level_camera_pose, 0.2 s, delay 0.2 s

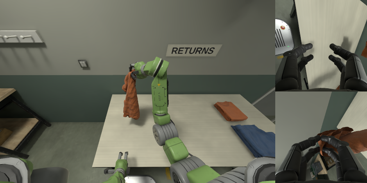R -26 316 531, -45 49 75, 25 87 -43, 0, tips 19 -8 144, 18 6 144, -18 8 144, -18 -8 145. L -91 765 138, 1 83 56, 0 -56 83, 45, tips 19 30 147, 18 -31 147, -18 -30 147, -18 31 147. Base. Head 0 43. Camera 891, 0 68 73, 100 0 0
R493579383455549575525587457000t500500500i500500500m500500500r500500500 L477691284501583556500444583045t500500500i500500500m500500500r500500500 B500500500 E500500

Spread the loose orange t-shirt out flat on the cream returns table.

R494592388462556574525583450000t500525484i500464473m500461471r500539471
